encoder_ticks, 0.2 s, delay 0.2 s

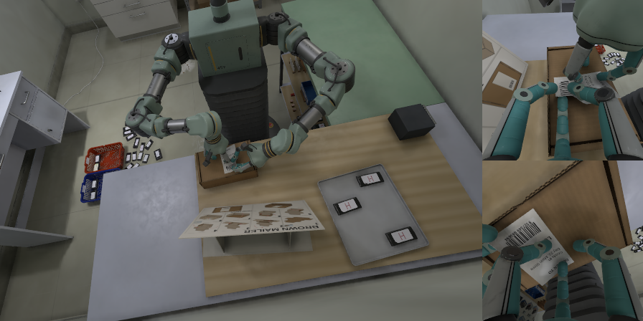R joints 87 26 -79 102 -136 127 -4, 482 -100 946, 0 -3 -100, -83 -56 2, 39, tips 0 -28 147, 24 14 146, -23 14 146. L joints 95 29 -109 87 -39 41 -142, 542 -40 968, -3 -84 -54, -87 -24 42, 18, tips 0 18 147, 14 -10 147, -14 -8 147. Torso joints 325. Base. Camera 924 43 1785, -43 -7 -90, 12 98 -13
3034,2346,1153,3206,495,3495,1998,39,0,-28,147,24,14,146,-23,14,146,3133,2373,807,3039,1609,2516,433,18,0,18,147,14,-10,147,-14,-8,147,325,0,0,2048

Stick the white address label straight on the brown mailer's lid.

3029,2345,1147,3208,487,3491,2002,42,0,-28,147,24,14,146,-26,14,148,3134,2390,808,3047,1605,2525,426,17,0,16,146,14,-9,147,-14,-8,147,325,0,0,2048
